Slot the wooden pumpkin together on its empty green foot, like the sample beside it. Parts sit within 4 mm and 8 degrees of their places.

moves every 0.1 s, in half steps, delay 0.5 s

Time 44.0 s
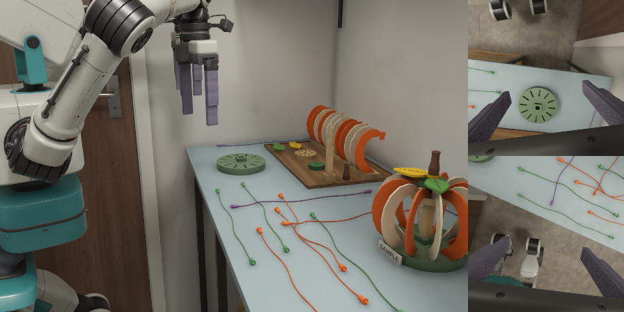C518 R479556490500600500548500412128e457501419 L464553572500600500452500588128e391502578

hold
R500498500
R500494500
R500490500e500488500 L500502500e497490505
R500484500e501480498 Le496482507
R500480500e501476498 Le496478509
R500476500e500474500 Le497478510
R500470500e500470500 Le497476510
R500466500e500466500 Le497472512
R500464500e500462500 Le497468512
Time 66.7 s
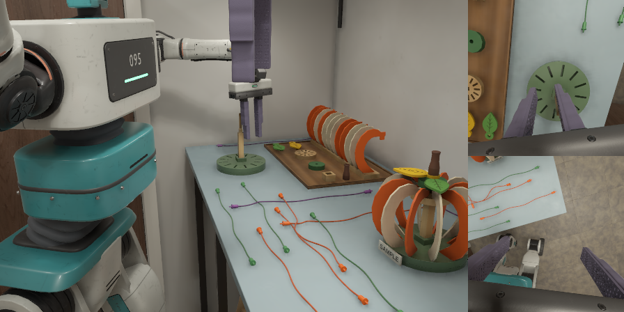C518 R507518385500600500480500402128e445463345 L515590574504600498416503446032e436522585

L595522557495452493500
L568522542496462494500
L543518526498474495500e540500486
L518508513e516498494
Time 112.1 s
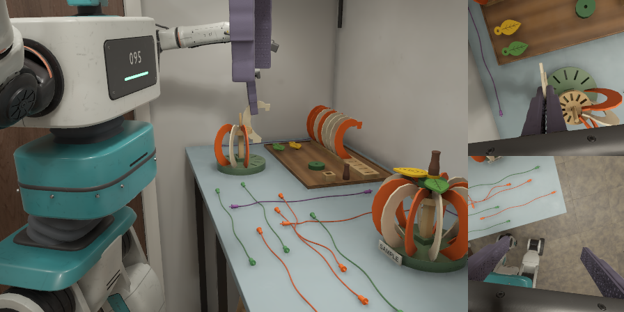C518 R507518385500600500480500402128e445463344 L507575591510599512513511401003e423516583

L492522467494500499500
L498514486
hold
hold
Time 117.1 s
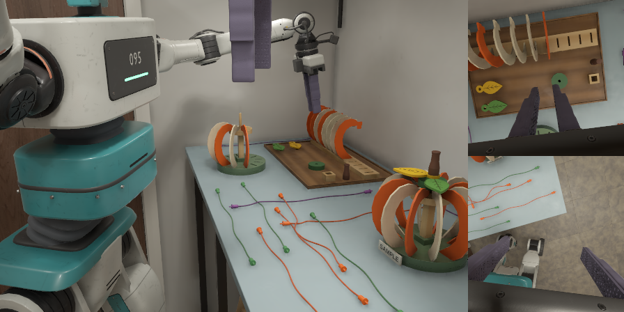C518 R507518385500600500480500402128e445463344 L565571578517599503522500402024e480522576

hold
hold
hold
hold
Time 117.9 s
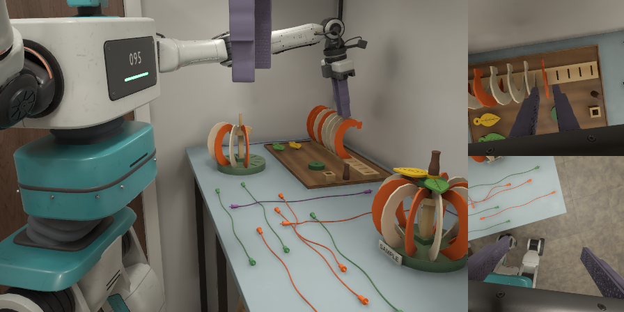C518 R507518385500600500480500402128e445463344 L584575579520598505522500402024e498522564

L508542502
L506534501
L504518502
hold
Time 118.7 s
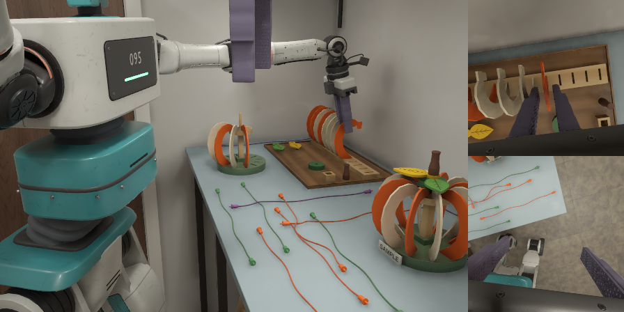C518 R507518385500600500480500402128e445463344 L587588579520598505522500402024e500526561

hold
hold
hold
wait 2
L500488500
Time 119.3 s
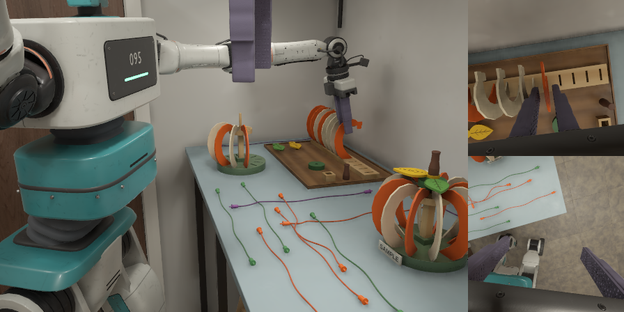C518 R507518385500600500480500402128e445463344 L587589580520598505522500402004e500527561

L500476500
L500470500
L498472499
L491470500500502500500
L480472499500504500500
L469480500498506499500
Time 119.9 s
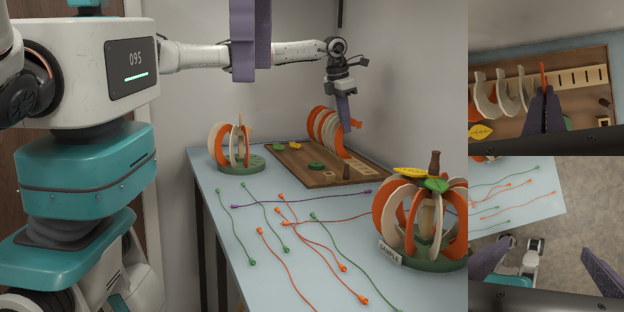C518 R507518385500600500480500402128e445463344 L587587580520598505522500402003e500526561

L453488501497508501500
L422494504499512502500
L396496507499514502500
L378498514499516502500
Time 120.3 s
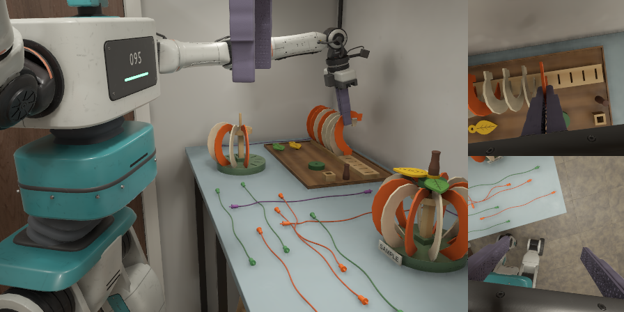C518 R507518385500600500480500402128e445463344 L586580579520598505521500402003e498524563

L373498518499518502500
L372500520499518502500
L372500520501518503500
L371500522501518503500e372470511
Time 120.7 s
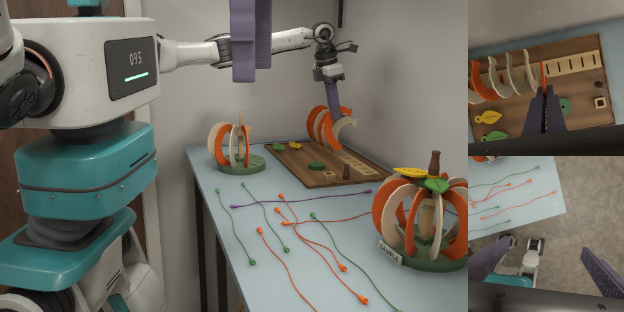C518 R507518385499600500480500402128e445463344 L573578580521598504514501401003e481524576

L371500522501518503500e376476499
L372500520500518500500e375480488
L373500518500518500500
L371500508499516502500
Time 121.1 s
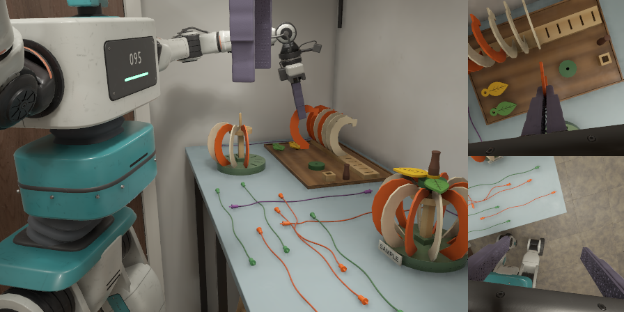C518 R507518385499600500480500402128e445463344 L549578584521598502503501400003e460519584

L375500497496514503500
L386502478495516502500e398502453
L407506463496516500500e412512453
L439512466497514501500
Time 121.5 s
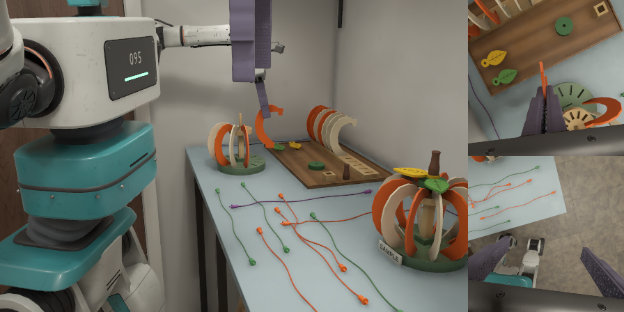C518 R507518385500600500480500402128e445463344 L521577589521598501489503401003e432513584

L468516475497510501500
L490512488
hold
L500500500
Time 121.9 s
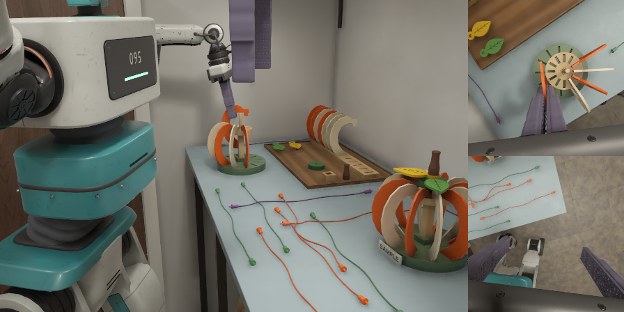C518 R507518385500600500480500402128e445463344 L492578587521598496476501403003e402512573

hold
hold
L503504504
L507508504499500502500
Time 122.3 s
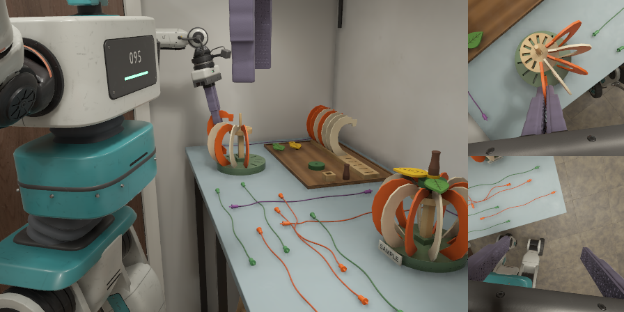C518 R507518385500600500480500402128e445463344 L485580582521598494471500404003e398512570

L507510504
L505510503501500503500
L504510502
L500510500
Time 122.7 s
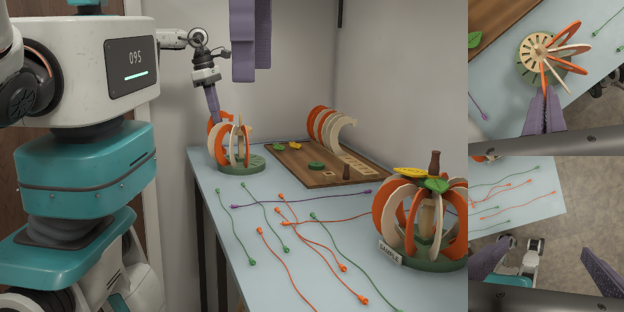C518 R507518385500600500480500402128e445463344 L485580582521598494471500404003e398512570

L500510500
L500510500
L500512500
L500512500
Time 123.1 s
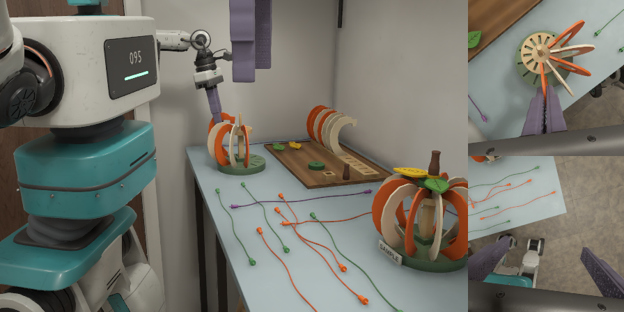C518 R507518385500600500480500402128e445463344 L486582583519598493471499404003e400512572

L499512502
L499512502
L500512500
L500508500
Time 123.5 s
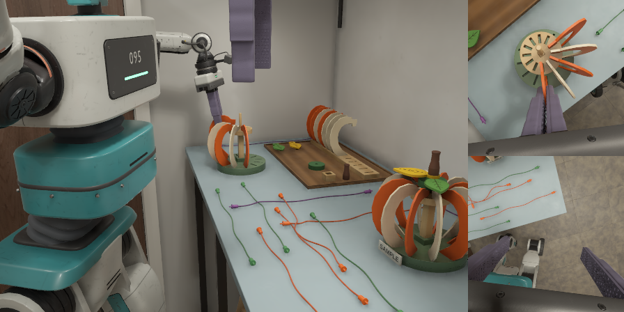C518 R507518385500600500480500402128e445463344 L486584583519598494471500404003e400512572

hold
hold
L497500501500500500517
hold
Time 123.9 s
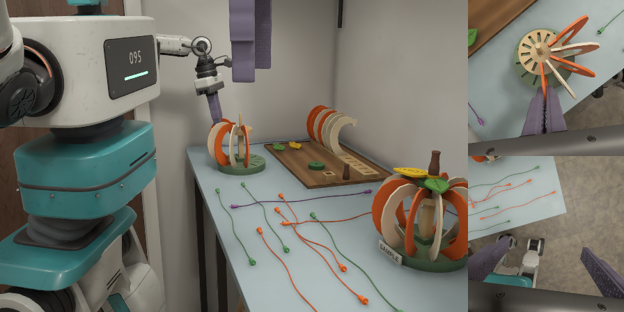C518 R507518385500600500480500402128e445463344 L487587583519598493471499404003e400513572

hold
L500500500
hold
hold
L500496500
